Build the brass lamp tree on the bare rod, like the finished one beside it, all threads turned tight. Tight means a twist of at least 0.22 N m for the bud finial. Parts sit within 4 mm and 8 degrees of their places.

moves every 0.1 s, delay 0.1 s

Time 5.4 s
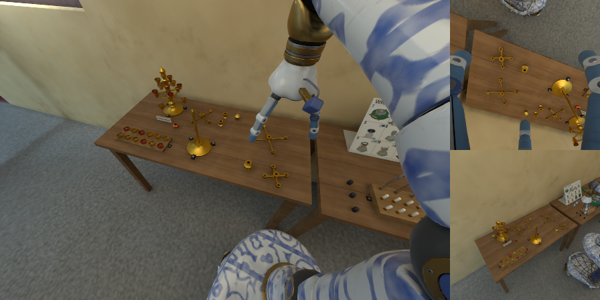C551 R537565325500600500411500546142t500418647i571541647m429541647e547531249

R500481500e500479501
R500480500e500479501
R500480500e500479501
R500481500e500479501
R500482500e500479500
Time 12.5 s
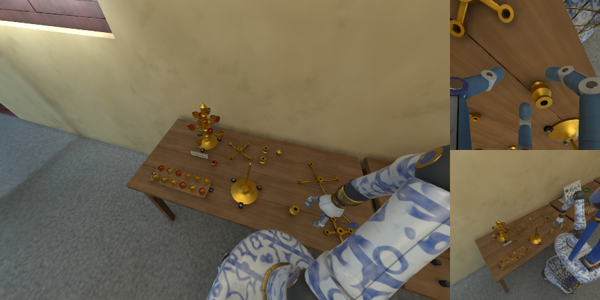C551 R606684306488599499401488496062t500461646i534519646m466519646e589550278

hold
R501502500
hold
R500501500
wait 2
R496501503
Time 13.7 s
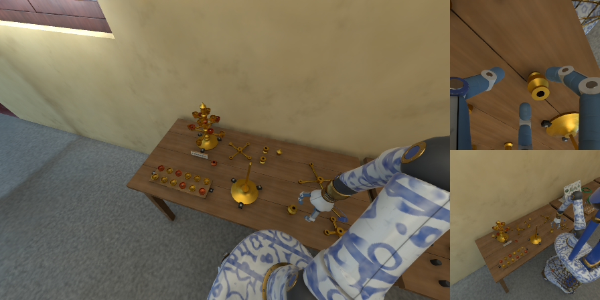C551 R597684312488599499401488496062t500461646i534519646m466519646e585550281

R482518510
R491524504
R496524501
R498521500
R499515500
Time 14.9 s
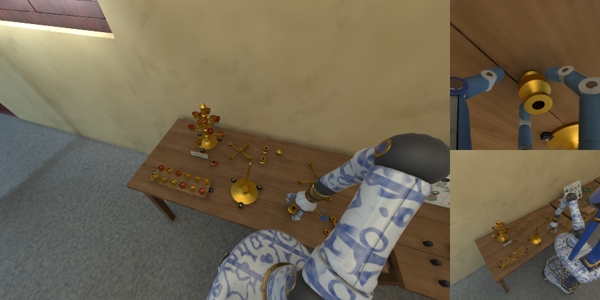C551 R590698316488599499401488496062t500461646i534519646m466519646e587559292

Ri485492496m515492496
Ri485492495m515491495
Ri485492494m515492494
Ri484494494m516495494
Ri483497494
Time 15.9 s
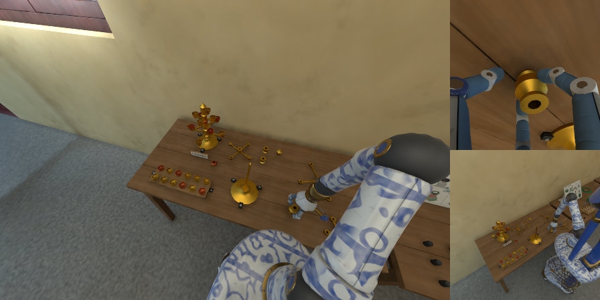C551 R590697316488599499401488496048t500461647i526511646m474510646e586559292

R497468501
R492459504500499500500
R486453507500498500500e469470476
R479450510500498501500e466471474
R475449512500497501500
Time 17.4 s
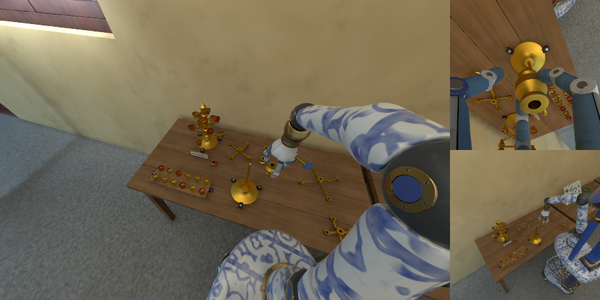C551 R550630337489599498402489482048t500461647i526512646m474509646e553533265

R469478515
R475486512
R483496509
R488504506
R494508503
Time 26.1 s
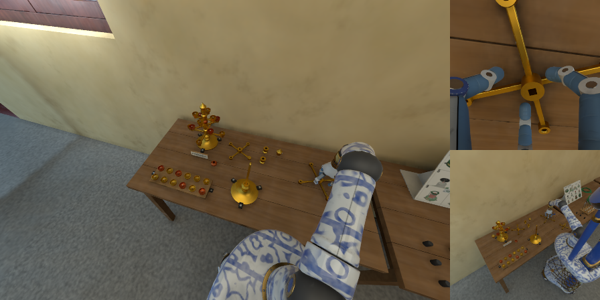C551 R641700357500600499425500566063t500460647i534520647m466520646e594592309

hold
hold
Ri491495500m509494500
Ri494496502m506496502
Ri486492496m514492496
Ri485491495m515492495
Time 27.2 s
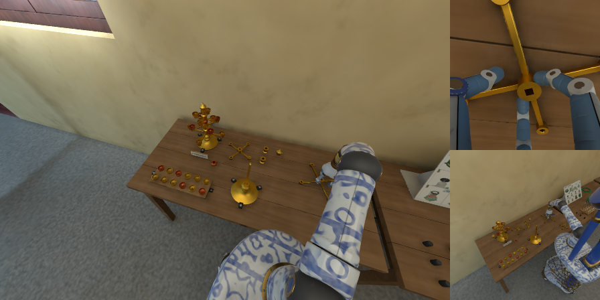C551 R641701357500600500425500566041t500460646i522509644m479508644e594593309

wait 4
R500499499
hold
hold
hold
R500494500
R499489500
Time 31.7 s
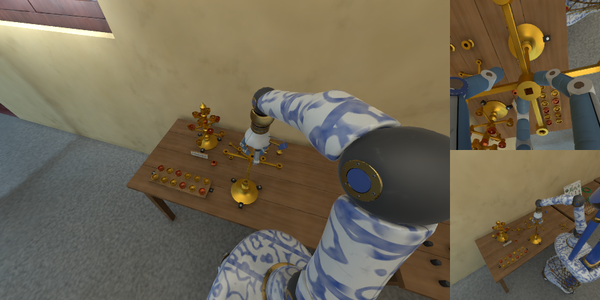C551 R532627346501600500411501455041t500460646i522509644m480508644e546535271

R500508499
R500510500
R500512500
R500514499
R501516499500500501500
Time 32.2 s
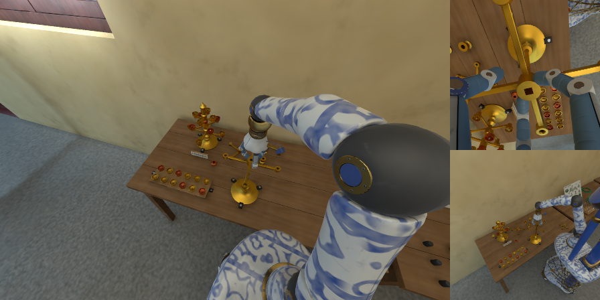C551 R532633346502600500411501455041t500460646i522509644m480508644e546536273

R501517500498500505500
R501516501496501509500
R502517501494501512500
R503518500492500515500
R503519501491500516500
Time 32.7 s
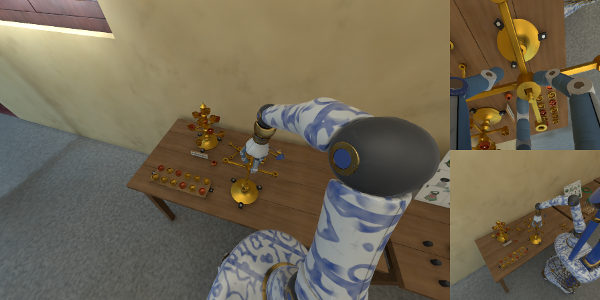C551 R532642346487599492411485456040t500460646i521508644m480508644e548539279

R503519501492500516500e515515523
R502520501492500516500
R502520501492500516500
R503519501494500513500
R502517500495500510500
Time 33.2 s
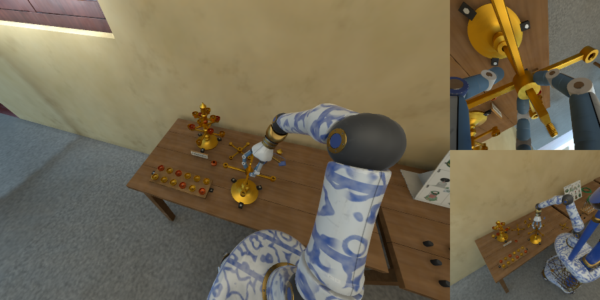C551 R532653346459589478420454461040t500460646i522508644m480508644e558548292

R501520500497500506500
R501526500
R501530500
R501533500
R501530500
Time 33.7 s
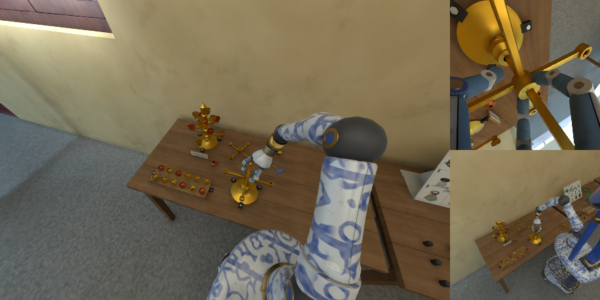C551 R532666345453585475424447462040t500460646i521508644m480508644e563557301

R501525500
R501519500
R502514500
R501509500
R501506500
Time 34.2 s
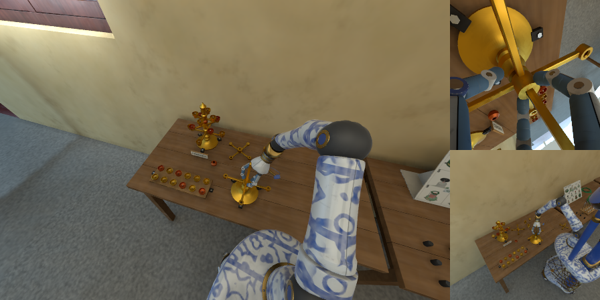C551 R532677345453585475424447462040t500460646i521509644m480508644e565564306

hold
hold
hold
R501502500i492499497m507499497
Ri499500500m501500500
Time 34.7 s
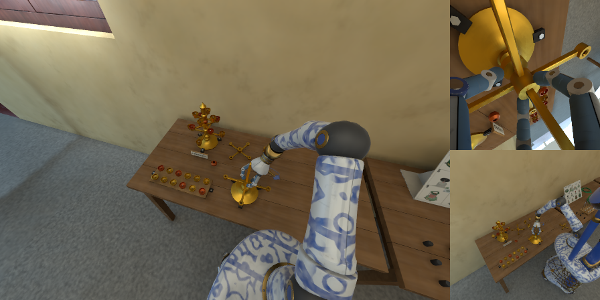C551 R532678345453585476424447462041t500460646i521509644m480508644e565564307

Rt500499500i501500500m499500500
R501500500t500498500i501500500m499500500
R502496501t500497500i502501500m499501500
R505491502t500496500i502501500m498501500e497494496
R511482505i503502500m497502500
R515471509t500499500i504504500m495504500
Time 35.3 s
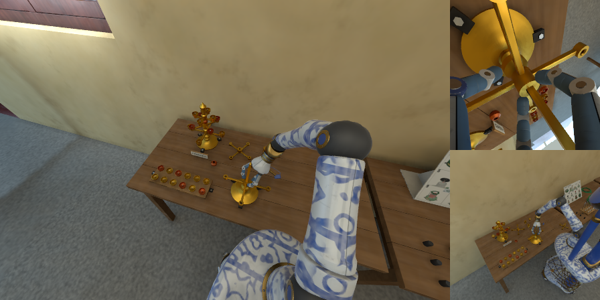C551 R533676346453585476424447462047t500458646i524510645m477510644e565563306

R519461514499502498500t500502500i508507501m492507501
R520454519499504496500t500504500i507507501m492507502
R513452523499506494500t500504500
R503455526499508492500i503503501m497503501
R488466526499509491500
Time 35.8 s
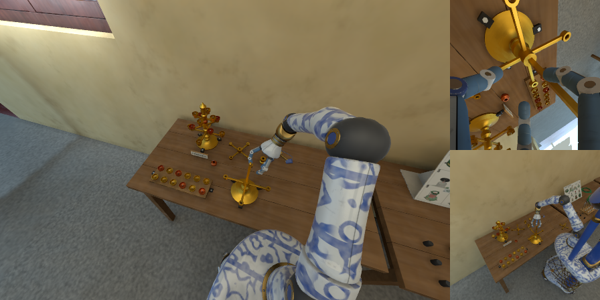C550 R542654355457587478419451467060t500460646i532518646m468517646e564556300

R474478524499509491500
R459492519500511490500m499501500
R447503514500514488500i500501500e461499502
R443512507501516487500e457499499
R443518501502516487500e457500496
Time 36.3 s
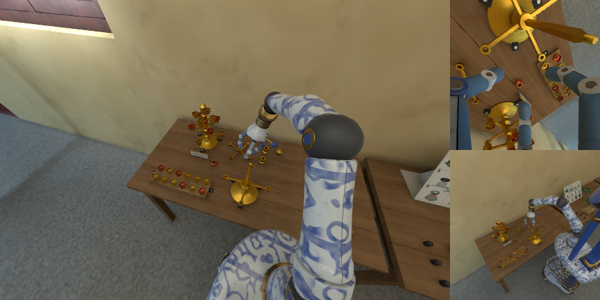C551 R527644367471594484406468486062t500461646i534519647m466519646e549556301

R444523495503516488500
R446527491503516488500
R448532488503516489500
R452534486504515491500
R456539485504513492500
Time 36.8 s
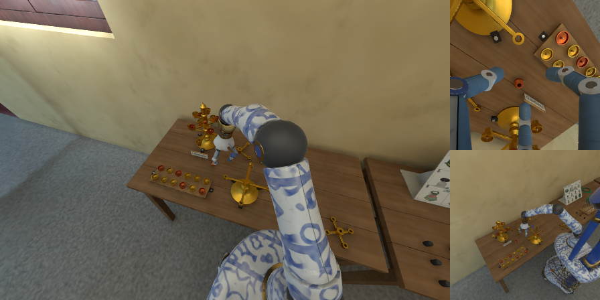C551 R497657365490599493401491514062t500461646i534520647m466519646e526558300

R461542485503510493500
R472541488503507496500
R481537491502504498500
R491530494501502499500
R496525497
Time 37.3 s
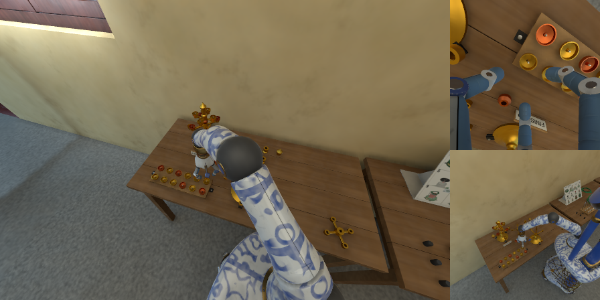C550 R479678359501600499405501530062t500461646i534520647m466519646e509569300

R499517499
R500510500
hold
R501502500
hold
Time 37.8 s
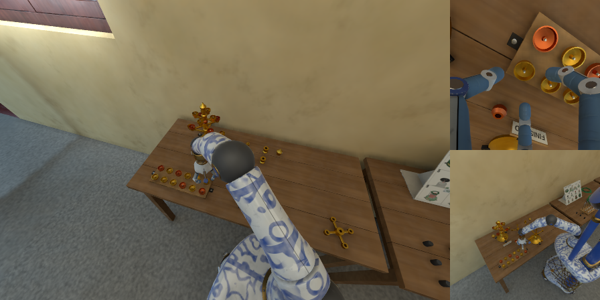C551 R478686358501600500405501531062t500461646i534520647m466519646e507573301

hold
hold
hold
R500501500
hold
R500502500
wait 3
R501505500
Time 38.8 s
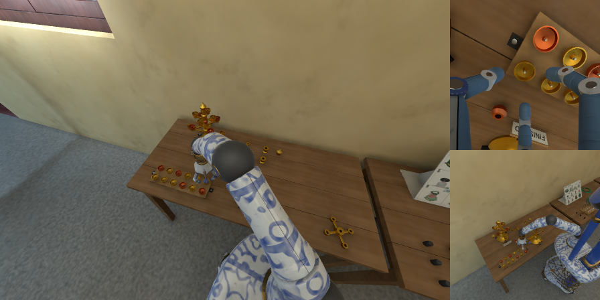C551 R478687358501600500405501531062t500461646i534520647m466519646e507573302

R501510500
R500517500
R500521500e493511502
R500520500e493511502
R500517500e497508502
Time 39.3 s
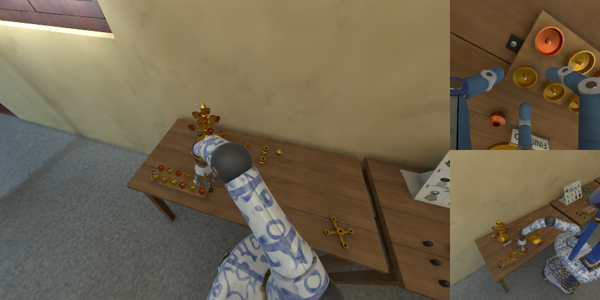C551 R478693358501600500405501531062t500461646i534520647m466519646e505577303

R500512499e499505502
R500507499e500502501
R500504499
hold
hold
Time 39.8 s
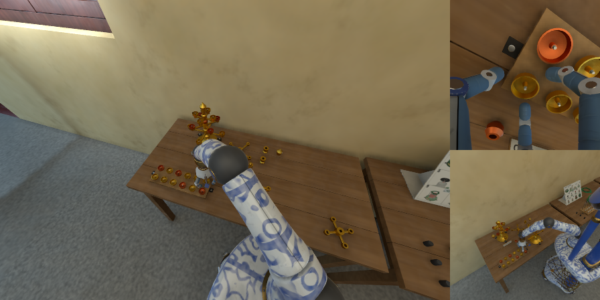C551 R478698358501600500405501531062t500461646i534520647m466519646e504580304

Rt500503500i498498500m502499500
Rt500508500i493496500m507496500
Rt500512500i490494500m510495500
Rt500512500i490494500m510495500
Rt500512500i489494500m510495500
Rt500505500i495497500m509495500
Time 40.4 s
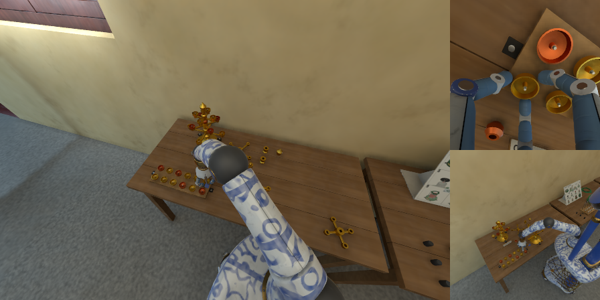C551 R478698358501600500405501531038t500474647i523514647m476514646e504580304

Rt500500499i500500499m504498500
Rt500505498i494496497m504497498
Rt500509497i489494495m507495496
Rt500510497i488494496m508495496
R500500500
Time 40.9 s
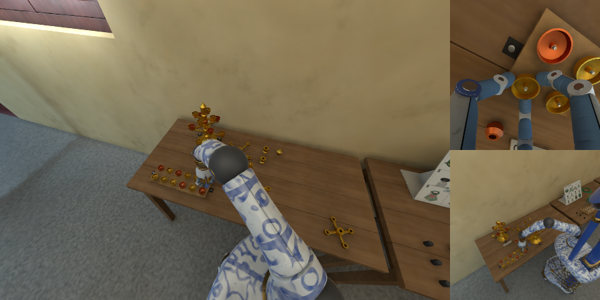C551 R478698358501600500405501531033t500476647i521513646m479512647e504580304

R500495500t500508497i490493496m509495496
R501489500
R503479501
R508469503
R517460504
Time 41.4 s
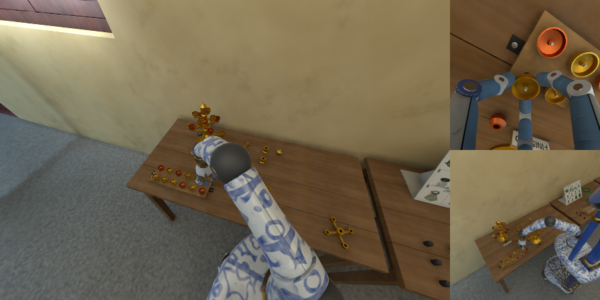C551 R479691358501600500405501531032t500477647i521513647m479512646e506577303

R527454506t500509497i489492495m510494496
R536451508t500510496i487491494m511493495
R541453510t500511495i486490493m513493494
R546457511
R549462512
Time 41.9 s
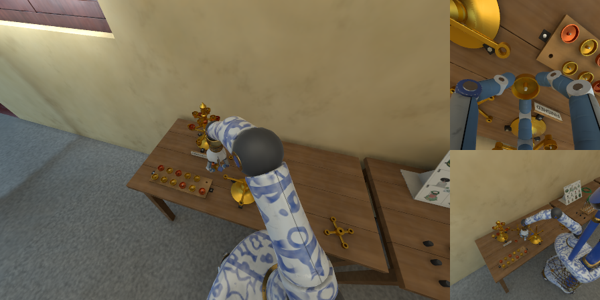C551 R497666362500600500405500531032t500477646i521512647m479512646e518560298

R553468513m512492494
R557476513e524488497
R559489513
R556503513500501499500
R546517511
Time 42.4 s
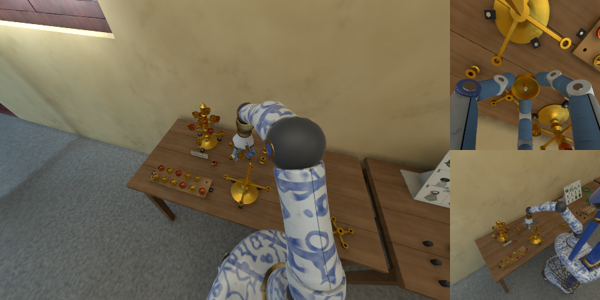C550 R527653368500600500405500531032t500477646i521512647m479512646e532553296

R533526508
R518528504500500500500
R508525502
R503518500
R500511500t500510497i488492495m510494496
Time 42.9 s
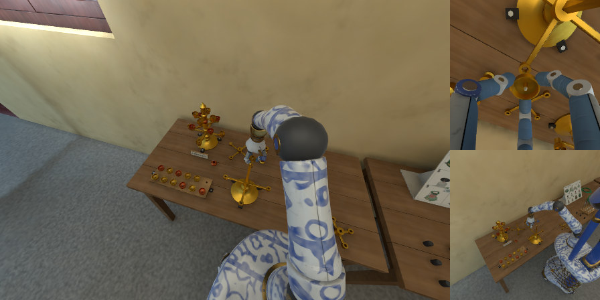C551 R540665371500600499405501532032t500477646i521512647m479512646e539558303

R500506500t500508498i491493496m508495497
R500502500t500508497
hold
hold
R500504500500500499500
R500508499500500498500
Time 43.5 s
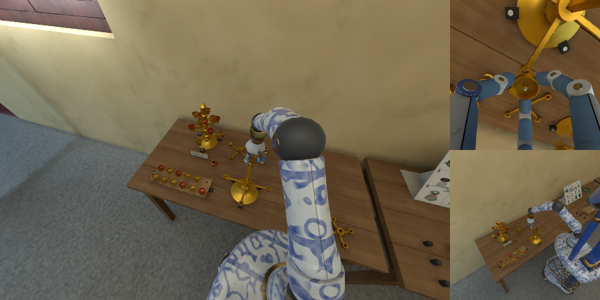C551 R540667371501600499405501532032t500476647i521512647m479512646e539559304

R500511499
R500512500
R500512500
R500511500
R500509500
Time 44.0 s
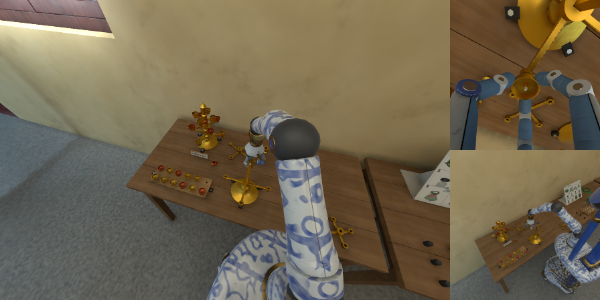C551 R540672371502600499405502532032t500476647i521512647m479512646e538562306

R500507499
hold
R500502500
hold
hold
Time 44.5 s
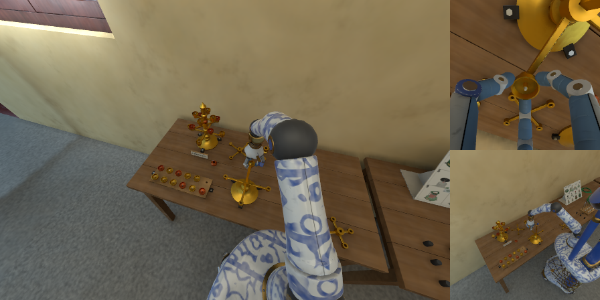C551 R540675371502600499405502532032t500476647i521512647m479512646e538563307

Rt500506498i493495497m506496497
Rt500502499i498498499m502499499
R500500500t500499500i501500500m499500500
R500499500t500499500i501501500m499501500
R500495500t500498500i501501500m498501500
R500490500t500498500i502501500m498501500
R497487503t500496500i503502500m497502500
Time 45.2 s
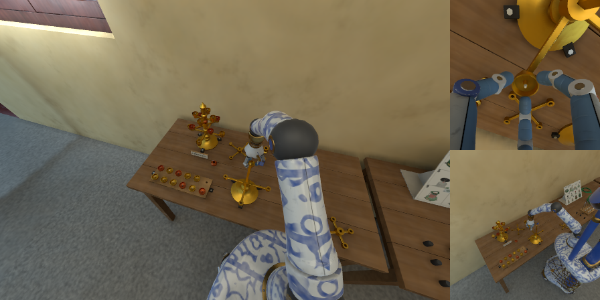C551 R540673371502600499405502532037t500474647i523513647m477513646e538562306

R491487507
R480490516m498501500
R469495524e483516509
R457501527
R447505526
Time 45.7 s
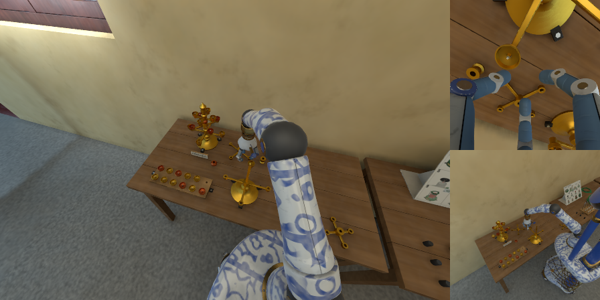C551 R529668379503600499405503532044t500470647i526515647m474515646e534565308

R442509520
R440512512501500501500
R439514502
R440516492
R443517482
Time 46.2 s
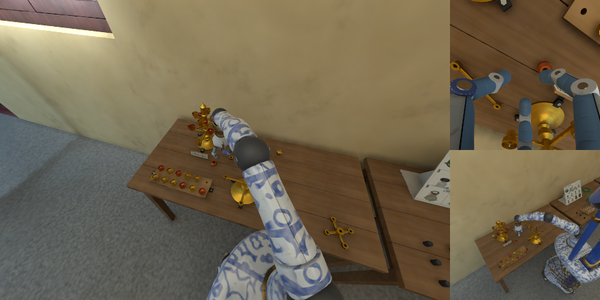C551 R497673386502600499405503532044t500470647i526515647m474515646e520582313

R447518474501500501500
R452520466
R457520462500500501500e474494481
R466520464e478494482
R475520468e484495485
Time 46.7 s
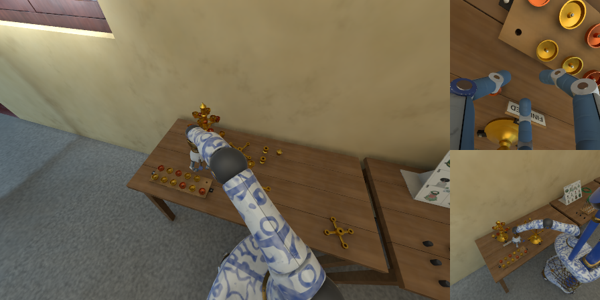C551 R470684370502600500405502532044t500470647i526515647m474515646e505585307

R486520479e490500492
R493521489
R498522496
R500521499
R500516501
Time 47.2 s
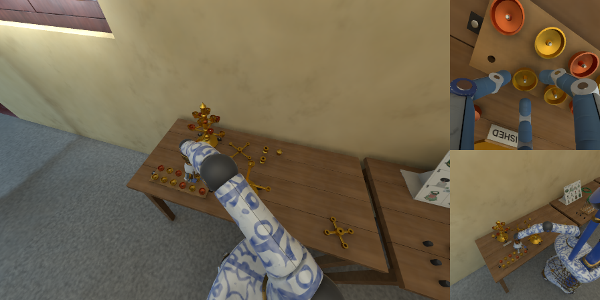C551 R465695362502600500405502532044t500470647i526515647m474515646e499587303

R500511501
R501506500
hold
hold
hold
Rt500506500i494497500m504497500
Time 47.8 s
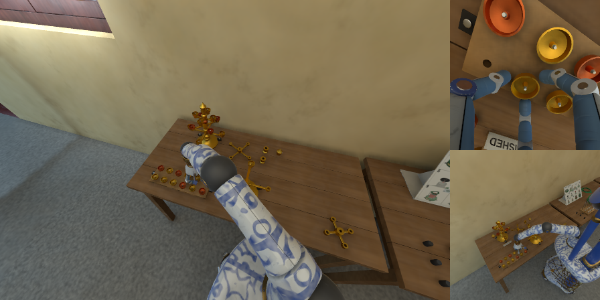C551 R465698362501600500405501532044t500470647i526515647m474515646e498591304

Ri490495500m509494500
Rt500506500i495497500
Rt500501499i499499499m505498500
Rt500506498i494496497m504498498
Rt500509497i488493495m508496496
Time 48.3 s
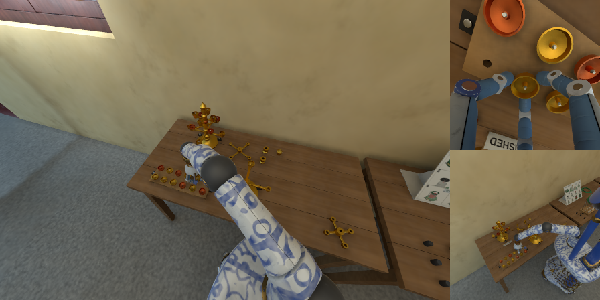C551 R465698362501600500405501532034t500474647i522513647m479512647e498591304

R500498500t500510497i487493495m509495495
R500493500i488493495
R501486499i489493495
R504479497
R513473491500498500500i489492495
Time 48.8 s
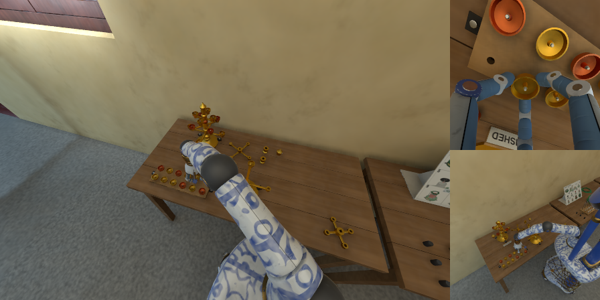C551 R465694362501600500405501532032t500476647i520513647m479512646e499588304

R524471482500496500500
R535471475500493500500t500510496i487491494m511494495
R542472470500489499500t500511495i486490493m513493494
R545474467499486499500t500512495i485490493e528452477
R546475466499484499500e530456476
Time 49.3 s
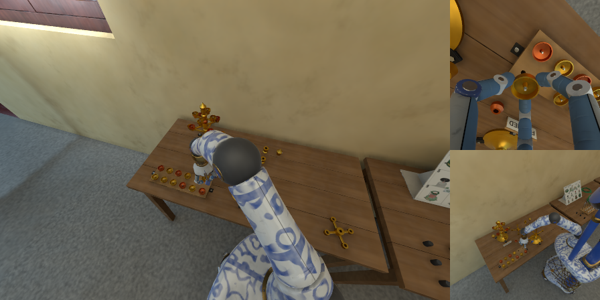C551 R481678350501600501402501519032t500476647i521513647m480512646e508565296

R548477466499484499500e533460475
R549479465499484499500e535464473
R547482465499485499500e534469472
R547484466499486499500e532473471
R543488469499489499500
